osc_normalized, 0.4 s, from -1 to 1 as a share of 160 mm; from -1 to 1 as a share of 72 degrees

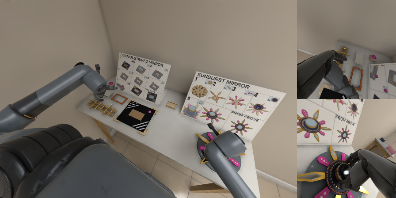R 460 -190 45, 0 2 -100, 68 -73 -2, 51, tips 17 11 123, 27 80 124, 6 78 124, -14 42 56. L 373 510 165, 70 7 -71, 53 -72 45, 96, tips 17 13 122, 29 -106 123, 6 -107 125, -18 -107 121. Base. Camera 115 42 613, 57 36 -74, 54 -84 0

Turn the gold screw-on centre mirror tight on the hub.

[0.002, 0.006, 0.000, -0.006, -0.006, 0.238, -0.16, -0.017, -0.074, 0.000, 0.000, 0.040, 0.001, 0.000, 0.032, 0.001, 0.000, 0.000, 0.000, 0.000, 0.000, 0.000, 0.000, 0.000, 0.000, -1.00, 0.000, 0.000, 0.000, 0.000, 0.000, 0.000, 0.000, 0.000, 0.000, 0.000, 0.000, 0.000, 0.000, 0.000, 0.000]
